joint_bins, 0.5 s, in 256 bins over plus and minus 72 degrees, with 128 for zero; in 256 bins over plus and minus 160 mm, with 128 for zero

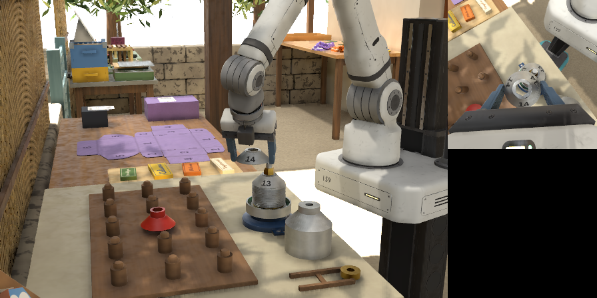R joints -9 22 115 -17 68 -24, 439 1 161, -35 -34 -87, -69 73 0, 76. Torso joints 509. Camera 1128 961 511, -52 -81 -27, -84 54 -1

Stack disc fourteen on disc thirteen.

128 123 141 129 121 133 152 128
